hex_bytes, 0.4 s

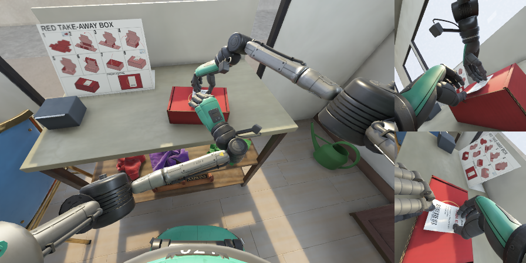R 24 377 502, -2 100 1, -92 -2 38, 25, tips 17 29 124, 21 69 125, 4 69 125, -12 71 122, -27 73 109. L 16 362 405, -39 54 75, 26 84 -47, 15, tips 15 -32 124, 21 -62 126, 4 -62 126, -13 -63 121, -28 -65 109. Base. Head 0 45. Camera 1287, 0 79 62, 100 0 0

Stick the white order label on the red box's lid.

8087FC80C800800800AE98008008008008008008008008008008008008008008007D18447CC800800800D67800800800800800800800800800800800800800800800800800800800800
